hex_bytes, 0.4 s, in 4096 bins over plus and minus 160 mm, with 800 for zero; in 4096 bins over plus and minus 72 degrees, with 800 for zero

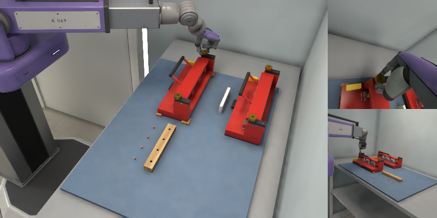R 169 694 1062, -2 100 1, 87 1 49, 3, tips 14 32 121, 16 65 123, 6 34 83, -8 30 75, -17 31 66. Base. Camera 820, 0 69 72, 100 0 0

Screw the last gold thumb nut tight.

812803801802802D1CFFF7F67918537EC8708498037F07C08047EE7C88047F17CB800800800
